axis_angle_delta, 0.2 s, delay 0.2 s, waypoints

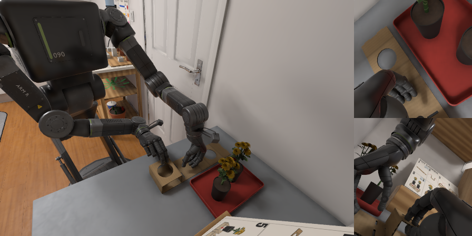R 482 78 831, 80 -20 -56, 53 -19 82, 2, tips 14 38 124, 24 55 125, 6 55 124, -10 43 56, -22 42 51. L 555 147 809, -10 -53 -84, -24 -81 54, 36, tips 15 -21 125, 21 -73 125, 4 -72 125, -12 -73 122, -28 -75 109. Base. Camera 775 -229 1339, -51 64 -58, 75 66 6

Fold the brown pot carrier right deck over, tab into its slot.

right position: 0.0 0.2 -0.3; rotation: -0.92 0.38 0.09 3.6; gripper: 0.0; thumb: 0.1 2.2 -0.9; index: -0.4 -1.5 -0.6; middle: -0.1 -1.0 -0.5; ring: 0.0 0.0 0.0; little: 0.0 0.0 0.0
left position: -0.2 0.0 -0.8; rotation: -0.60 0.44 -0.67 0.7; gripper: 4.3; thumb: 0.1 0.0 0.0; index: 0.0 0.0 0.1; middle: 0.0 -1.5 0.3; ring: 0.0 0.0 0.0; little: 0.0 -0.1 0.0
base: 0.0 0.0 0.0
